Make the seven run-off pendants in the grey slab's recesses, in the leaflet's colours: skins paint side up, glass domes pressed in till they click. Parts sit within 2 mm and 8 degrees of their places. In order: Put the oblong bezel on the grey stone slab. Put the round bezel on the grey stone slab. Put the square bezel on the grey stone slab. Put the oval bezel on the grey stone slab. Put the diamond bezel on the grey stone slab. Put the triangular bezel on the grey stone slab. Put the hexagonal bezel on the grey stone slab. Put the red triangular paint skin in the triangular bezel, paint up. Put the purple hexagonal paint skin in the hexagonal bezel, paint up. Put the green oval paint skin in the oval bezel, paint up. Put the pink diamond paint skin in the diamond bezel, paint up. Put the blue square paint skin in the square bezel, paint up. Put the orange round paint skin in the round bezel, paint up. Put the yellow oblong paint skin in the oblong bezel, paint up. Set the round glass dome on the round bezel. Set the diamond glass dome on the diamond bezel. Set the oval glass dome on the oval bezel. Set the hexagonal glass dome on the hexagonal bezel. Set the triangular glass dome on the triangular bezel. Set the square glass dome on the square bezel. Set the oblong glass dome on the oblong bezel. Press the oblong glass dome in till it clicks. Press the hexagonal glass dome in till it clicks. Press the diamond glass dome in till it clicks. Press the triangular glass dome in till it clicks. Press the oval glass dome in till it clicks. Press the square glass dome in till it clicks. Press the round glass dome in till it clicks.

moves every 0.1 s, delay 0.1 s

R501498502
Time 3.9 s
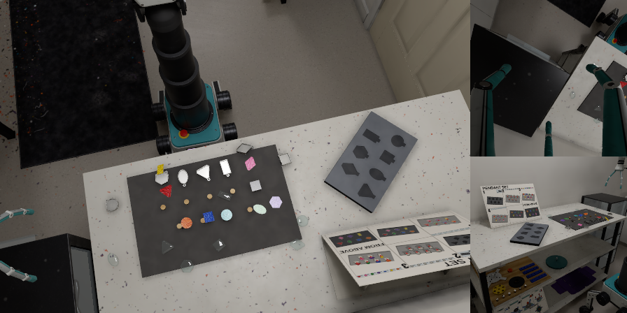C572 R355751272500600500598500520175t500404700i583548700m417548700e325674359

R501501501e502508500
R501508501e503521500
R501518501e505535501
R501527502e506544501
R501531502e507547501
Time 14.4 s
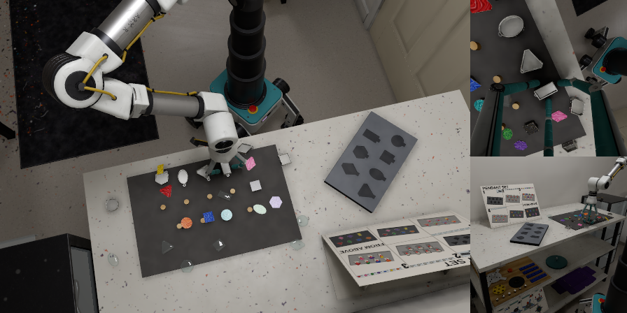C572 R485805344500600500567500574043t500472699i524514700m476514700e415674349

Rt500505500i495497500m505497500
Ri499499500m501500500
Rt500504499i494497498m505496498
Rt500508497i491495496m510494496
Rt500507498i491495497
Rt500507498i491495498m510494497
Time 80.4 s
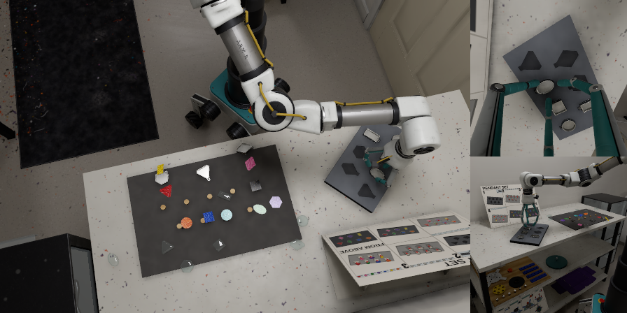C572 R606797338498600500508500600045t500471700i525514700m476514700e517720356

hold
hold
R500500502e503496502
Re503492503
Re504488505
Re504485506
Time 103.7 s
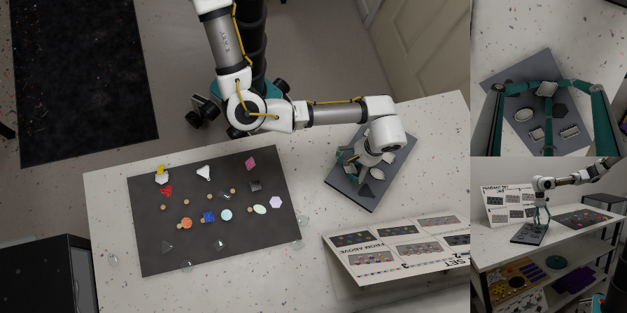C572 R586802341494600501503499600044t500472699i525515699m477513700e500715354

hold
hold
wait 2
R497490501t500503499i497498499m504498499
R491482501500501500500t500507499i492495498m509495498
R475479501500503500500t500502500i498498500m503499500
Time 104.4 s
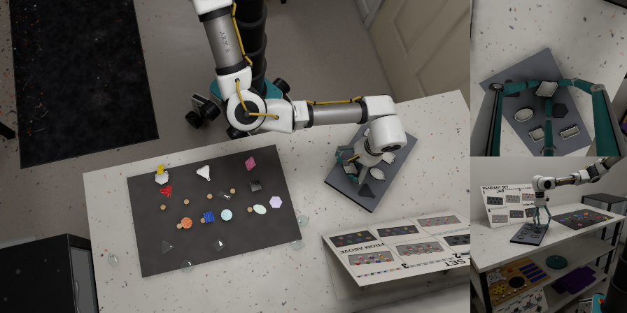C572 R585801341494600501503499600048t500470699i526516699m474515699e499715354

R457482501499505499500t500498501i503501501m497502501
R440488500499507499500
R432491499499508499500
R428493499500508500500
R427494500500508500500
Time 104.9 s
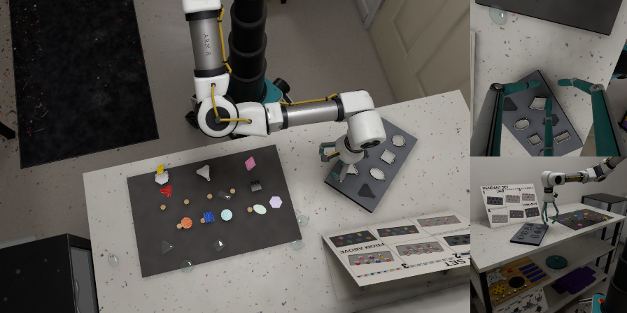C572 R569795341496600500510500600047t500471700i526515699m475515700e480714349

R426495500500508500500
R426496501500508500500
R426497500500509500500
R426497500500509500500
R426498500500509499500
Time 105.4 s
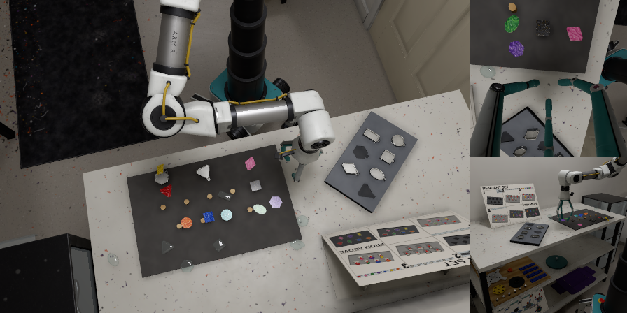C572 R538794340497600500521501598047t500471700i526515699m474515700e451706347

R426499500500508499500
R426499500500508499500
R426500500500508499500
R427500500500509499500
R427501500500508499500
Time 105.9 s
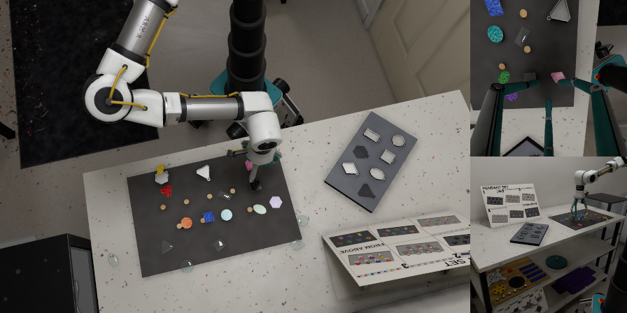C572 R508794339498600500533501594047t500471700i526515699m474515700e425686348

R428502500500508500500
R432502500500508500500
R440503500500507500500
R449503501500506499500
R462504501500504499500
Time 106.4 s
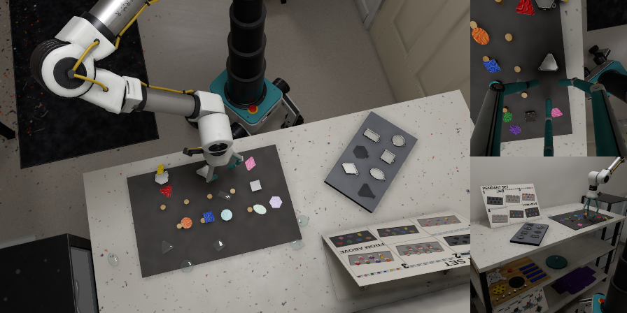C572 R480795338499600500544500590047t500471700i526515699m474515700e415660350

R473504501
R485503501500502500500
R493502502
hold
R500499502500500500500
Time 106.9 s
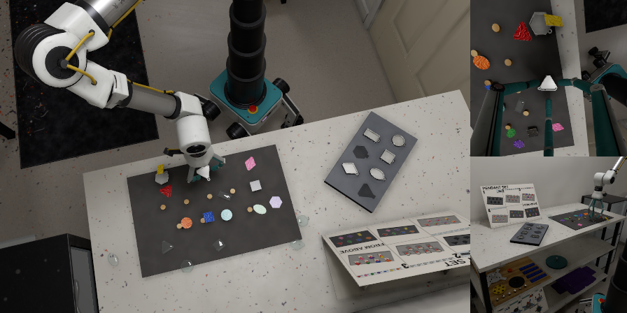C572 R469797338500600500548500588047t500471700i526515699m474515700e414652350

hold
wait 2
R501506501
R501513501500499500500
R501516501
R501515500
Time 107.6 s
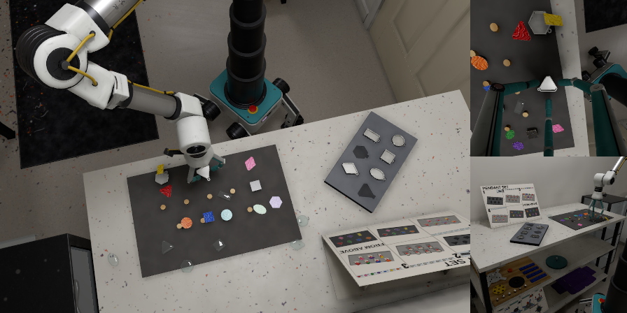C572 R469799338500600500547500588047t500471700i526515699m474515700e414654350

R501512501
R500509501
hold
hold
hold
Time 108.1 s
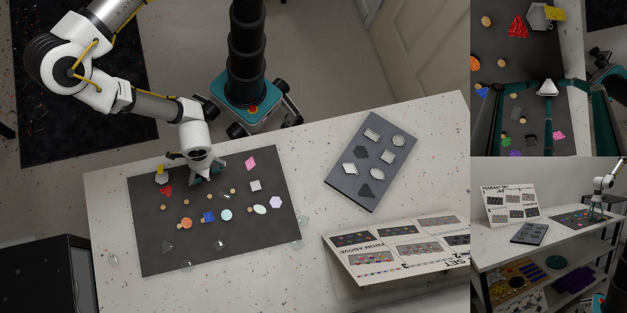C572 R469804338500600500547500588047t500471700i526515699m474515700e414659350

hold
Rt500506500i495497500m505497500
Rt500511500i490495500m510494500
Rt500511500i490494500m510494500
Rt500505499i494497499m506497499
Rt500507497i490494496m510494496
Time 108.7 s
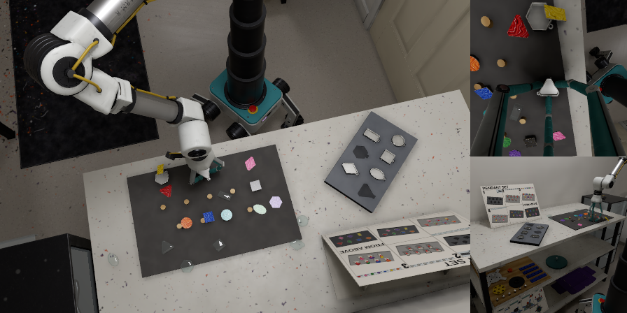C572 R469804338500600500547500588030t500479700i519511700m481511700e414660350

Rt500511496i486492495m514492494
hold
Rt500510497
hold
hold
R501491502
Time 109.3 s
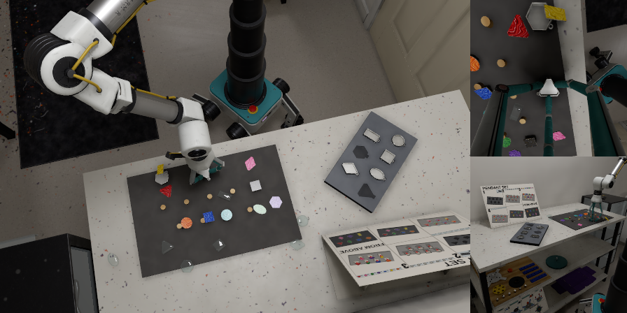C572 R469804338500600500547500588029t500480699i518510699m482511699e414660350

R503483501
R516477499500499500500
R531477498500497500500
R548482495500496501500
R560487494500494501500
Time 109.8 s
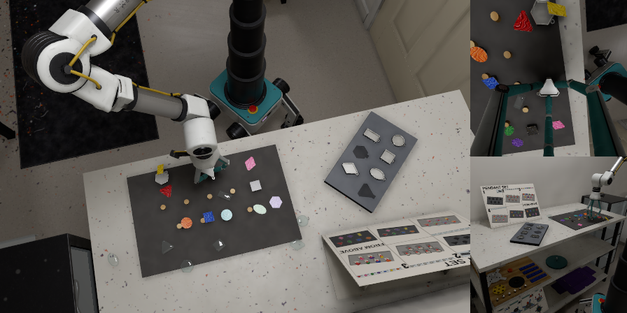C572 R475798337500600500545500589028t500480699i518510699m482511699e414657350

R567492493500494501500
R569493492500494501500e524560495
R571494492500494501500
R571494493500493501500
R571495493500493501500
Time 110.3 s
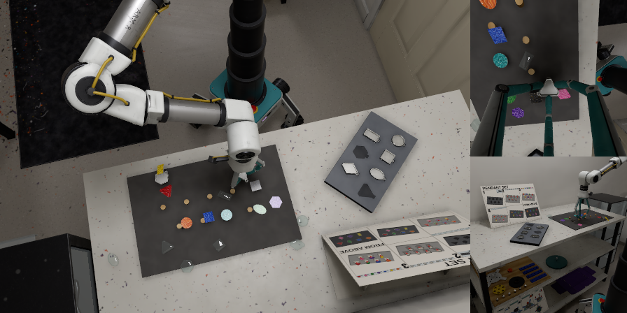C572 R502795333499600501538500593028t500480699i518510699m482511699e421679349

R571496492500494501500
R571496492500494501500
R571497493500494501500
R571497493499493501500
R571498493499493500500
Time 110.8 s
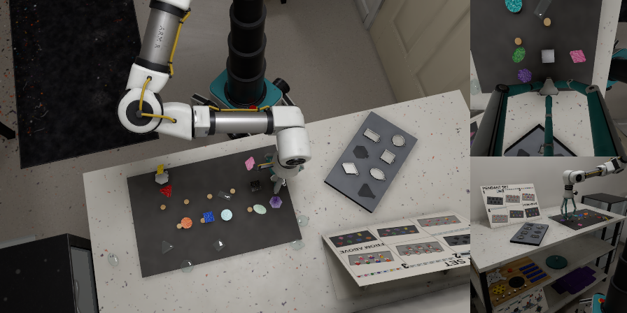C572 R531794330497600501529500596028t500480699i518510699m482511699e443700346

R571498493499494500500
R570499492500494500500
R570499492500494501500
R570499492500493501500
R571500493499493501500
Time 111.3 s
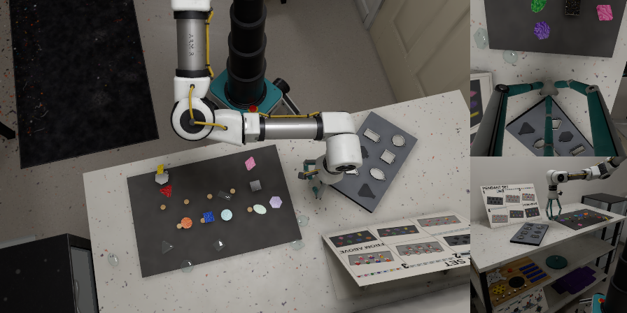C572 R560795326496600502521499598028t500480699i518510699m482511699e471710346

R570500493499494500500
R568501493499494500500t500509498i486493495m512491496
R564501493499494500500
R555503495499495500500
R544505496499496500500
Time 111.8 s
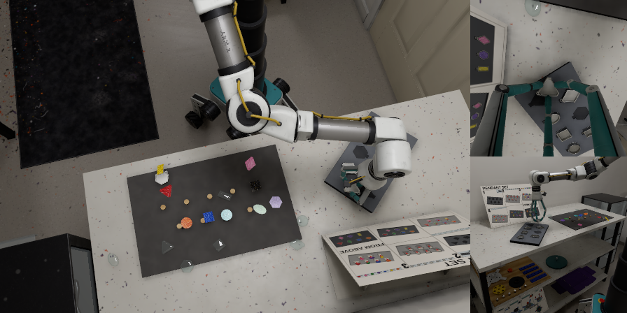C572 R587796323495600502512499599029t500480699i517511699m481509699e502710350

R529508498t500510497i488493496m514494496
R518510499
R508508500
hold
hold
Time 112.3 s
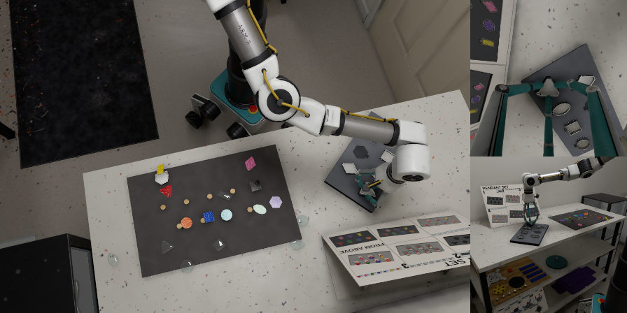C572 R598800322494600501509499600028t500480699i518511699m482510699e518707357

hold
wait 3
R499500501500498499500
R499501502i488492495m514492495
R498502502501498499500
R499502502
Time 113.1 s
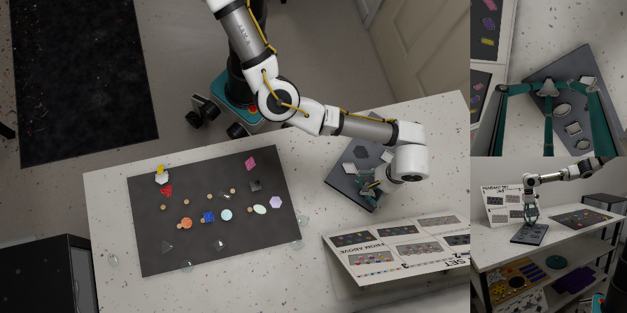C572 R598800322495600501508500600029t500480699i518511699m482510699e518707357

R499502501
R500502502
R500501502
hold
hold
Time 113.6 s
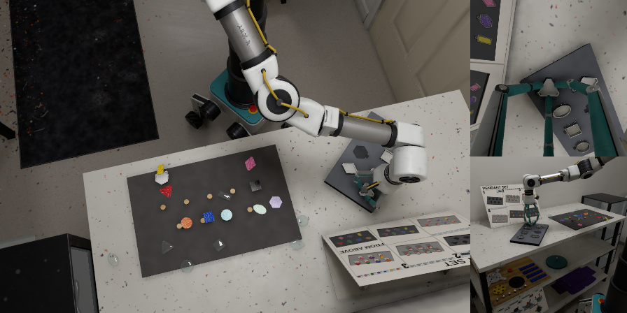C572 R598802322496600502507499600028t500480699i518510699m482510699e518708357

hold
Rt500505499i493496498m507496498
Rt500501500i500500501m500500501
Rt500499500i501500500m499500500
Rt500498500i501501500m499501500
Rt500498500i501501499m498501499
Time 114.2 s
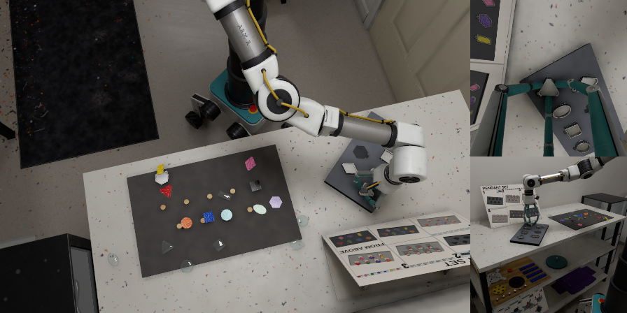C572 R598802322496600502507499600032t500479699i520511699m481511700e518708357

Rt500497500i502501500
Rt500497500m497502500
Rt500497500i502501500
Rt500498500i502501500
hold
hold
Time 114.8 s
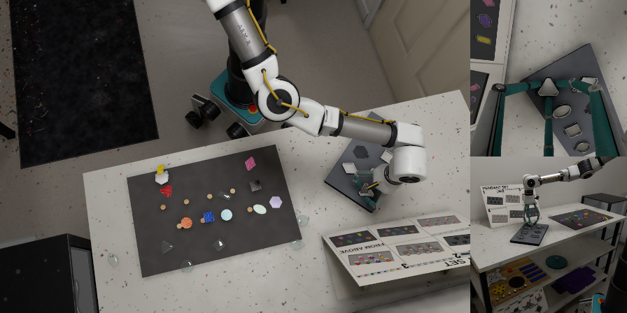C572 R598802322496600502507499600040t500474699i523513699m477513699e518708357

hold
R496490502t500494500i505503500m494503500
R490482502t500489500i509505500m490505500
R474480503500499499500
R457483504
R441489505m499501500
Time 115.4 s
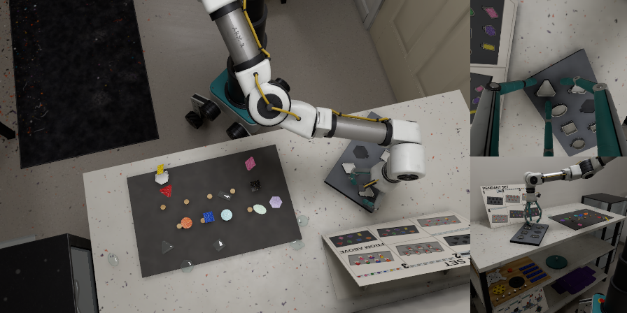C572 R593797322496600501506499600061t500463699i531518699m468518700e513708354

R433491506500499500500
R429494507500499500500e423499483
R428494507500499500500
R427495507500499500500
R427496507501498500500
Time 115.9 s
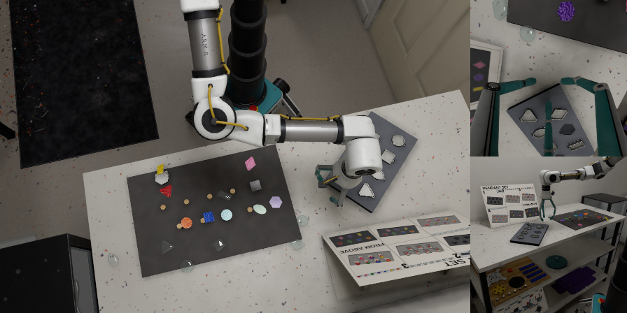C572 R566795324497600500505500600062t500463699i532518699m468519700e483710346

R428496508
R428496507501499500500
R428497507500499500500
R427497507500499500500
R427497507500498500500
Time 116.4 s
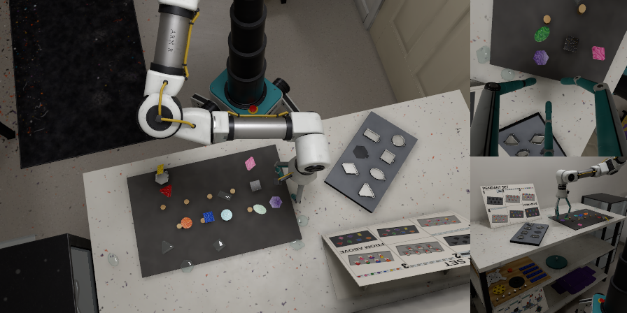C572 R536794326498600500503500600062t500463699i532518699m468519700e453703344

R427498507
R427498507
R427499507501499500500
R428498507501499499500
R428499507500498499500
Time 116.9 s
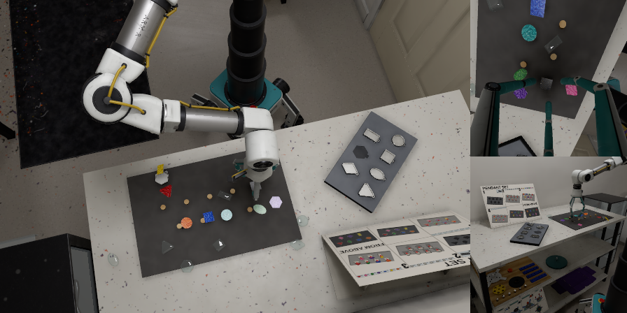C572 R506794328498600500501500600062t500463699i532518699m468519700e428685346

R428499508
R427500508
R427500507500499500500
R427500507
R427500507500499499500
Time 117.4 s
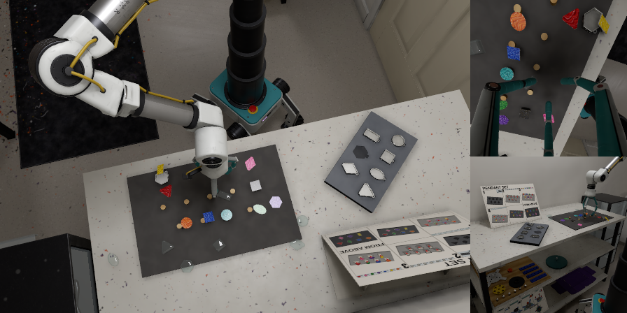C572 R477794330499600500500500600062t500463699i532518699m468519700e415660349

R428501507500498499500
R429501506
R433502506
R441502506
R450503506500499500500
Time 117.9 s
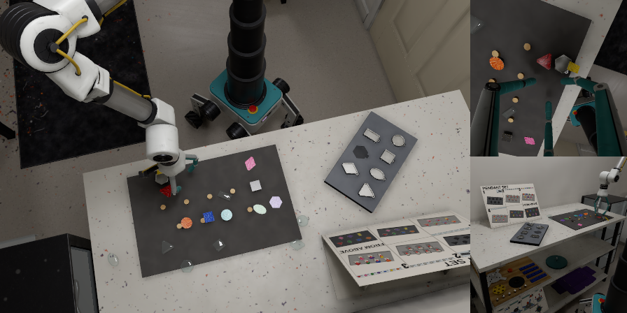C572 R448796331500600500498500600062t500463699i532518699m468519700e413641352

R463503505e497495504
R474504504
hold
R493501503
R498500502
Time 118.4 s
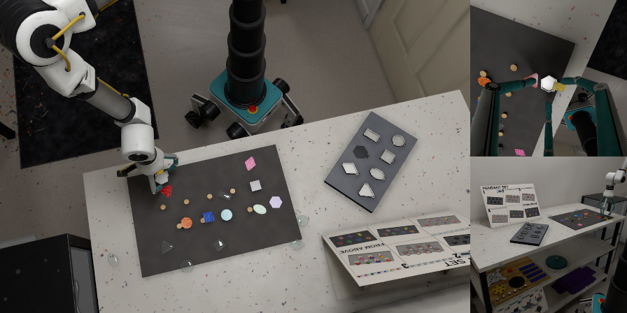C572 R435797332500600500497500600062t500463699i532518699m468519700e412638354

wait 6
R501499503
hold
hold
hold
R501506502500501500500
R501513502
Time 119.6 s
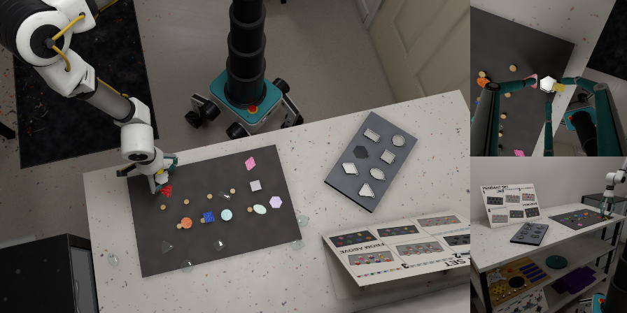C572 R435797333500600500497500600062t500463699i532518699m468519700e412638354

R501516502
R501515502
R500511502
R501509502
R500505502
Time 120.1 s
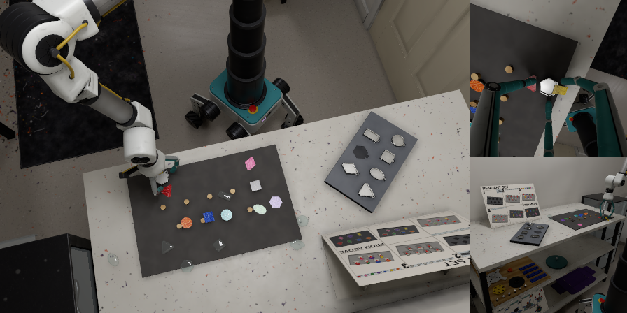C572 R436803333500600500498500600062t500463699i532518699m468519700e411643353

hold
hold
hold
Rt500502500i498499500m502499500
Rt500508500i493496500m507496500
Rt500512500i490495500m510494500
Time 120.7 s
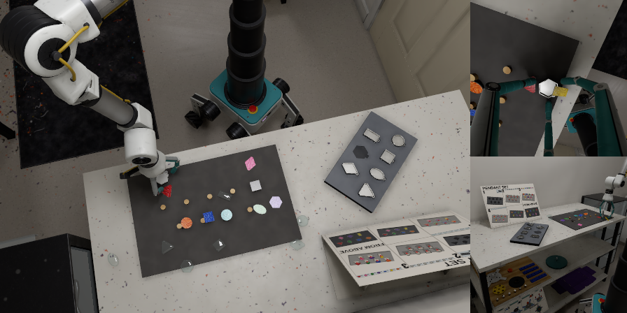C572 R435805333500600500498500600061t500463699i532518699m468518700e411645353

Rt500502500i497499500m504498500
Rt500506499i492495499m508495498
Rt500510497i487492496m513493496
Ri487492496m513492496
Rt500511498i488493497m513493497
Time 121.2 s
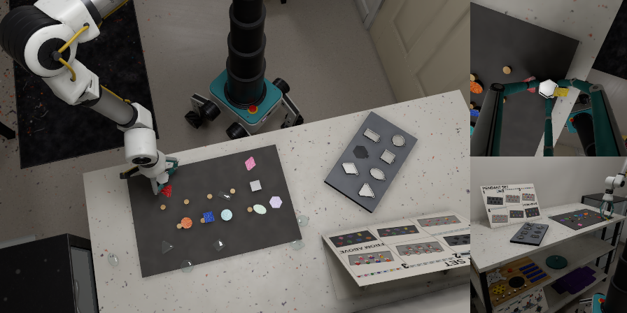C572 R435805333500600500498500600039t500474699i522513699m478512699e411645353

Rt500510498
hold
Ri488492497
Ri488492496
hold
R500498502t500505499i494496498m506496498
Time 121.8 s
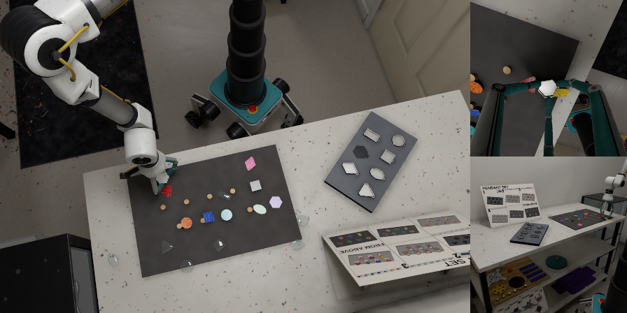C572 R435805333500600500498500600038t500475699i522513699m479512699e411645353

R500497502t500501500i500500501m501500500
R500496502t500499500i501501500m499501500
Rt500498500i501501500m499501500
Rt500498500i501501500m498501500
Rt500497500i502501500m498501500
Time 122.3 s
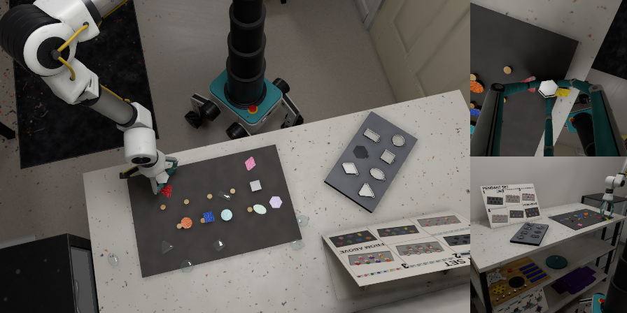C572 R435804333500600500498500600042t500473699i523514699m477514699e411644353

Rt500491500i508504500m492504500
Ri508504500m492504500
hold
hold
R501495502t500499501i501500500
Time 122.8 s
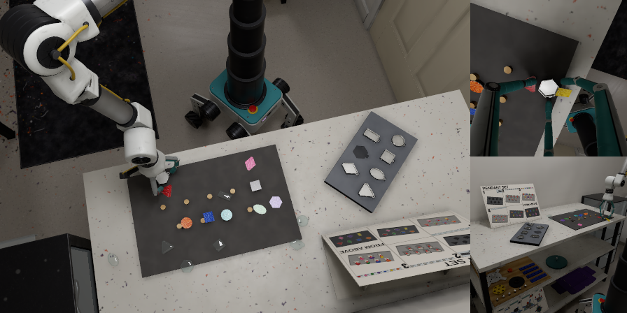C572 R435804333500600500498500600060t500464699i531519699m469518699e411644353

R501491502
R500488502
R500486502
R500486502
R501487502
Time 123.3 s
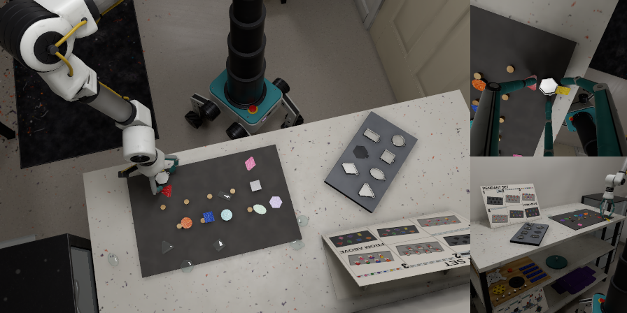C572 R435800333500600500498500600061t500463700i532518699m468518699e412641353

R500490502
hold
hold
hold
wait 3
R500498502500494500500t500501500i499500500
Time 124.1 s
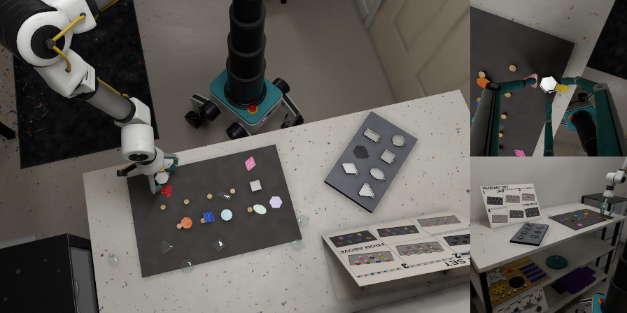C572 R435798333500600500498500600061t500463700i532518699m468518699e412638354

R500498502500486500500
R500498502500480500500
R500498502500477500500
R500499502500476500500
R500499502499475500500
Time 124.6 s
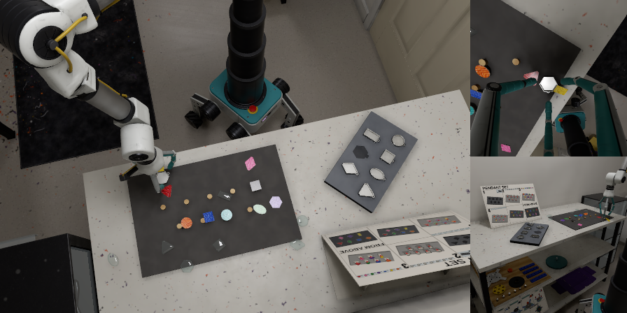C572 R435797333500600500476500597060t500463700i531518699m468518699e413637353

R500500502500475500500
R500500502500476500500
R500499502500483500500
R500499502
hold
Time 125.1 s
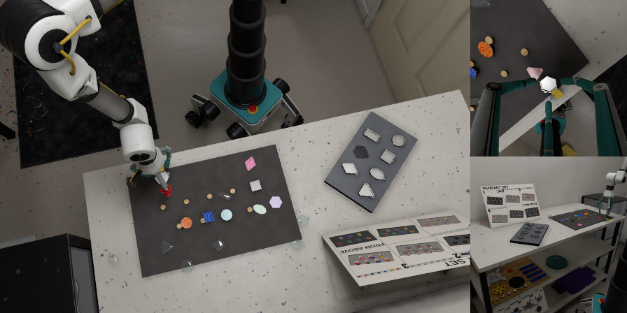C572 R435798333500600500448500585060t500463700i531518699m468518699e415637351

hold
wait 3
R500506503
R500512503
R500515503500499500500
R500514502
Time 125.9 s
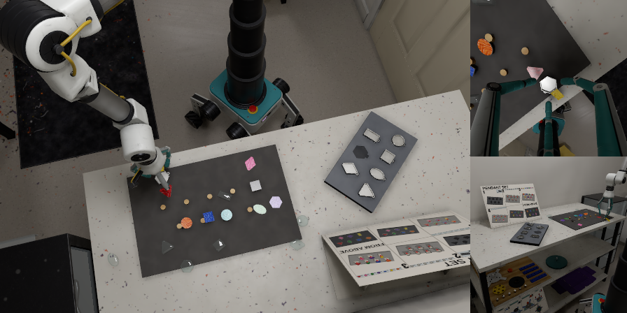C572 R435799333500600500446500584060t500463700i531518699m468518699e415638351

R500511502
R500508502
R500505502
hold
hold
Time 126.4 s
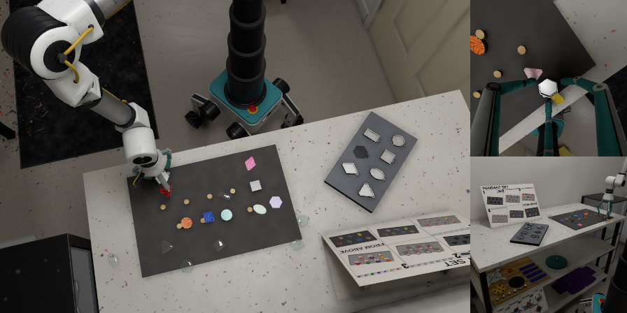C572 R435804333500600500446500584060t500463700i531518699m468518699e414643351

hold
Rt500503500i498498500m502499500
Rt500509500i493496500m507496500
Rt500512500i490494500m510494500
Rt500506500i496497500m509495500
Rt500504500i496497500m504498500
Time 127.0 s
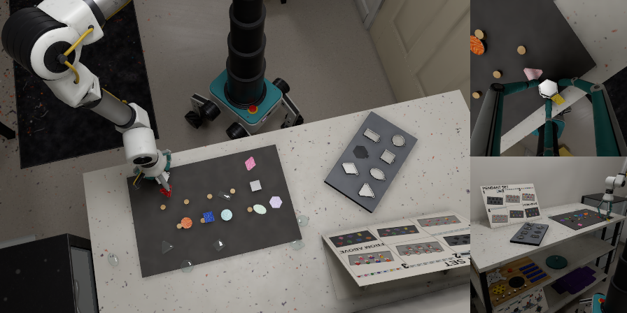C572 R435804333500600500446500584045t500472700i525515699m475515699e414644351

Rt500504499i496498499
Rt500509498i490495498m506496498
Rt500512496i485492495m512492496
Rm513492496
Ri486491495m513492496
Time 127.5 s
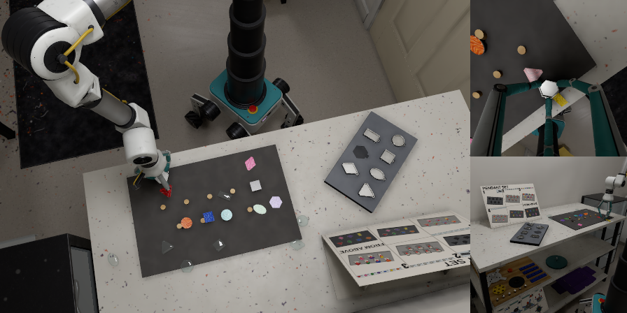C572 R435804333500600500446500584039t500476699i522514699m477513699e414644351

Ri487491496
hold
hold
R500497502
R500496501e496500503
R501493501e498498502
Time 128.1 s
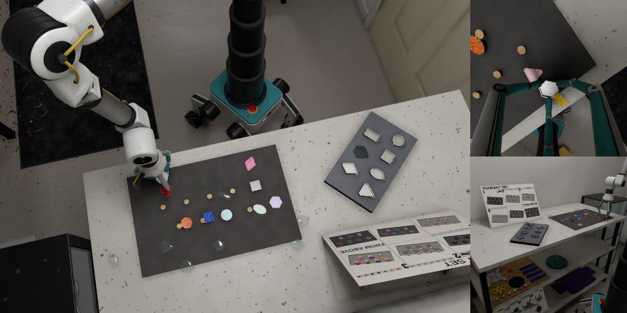C572 R435804333500600500446500584038t500476699i522513699m478513699e414644351

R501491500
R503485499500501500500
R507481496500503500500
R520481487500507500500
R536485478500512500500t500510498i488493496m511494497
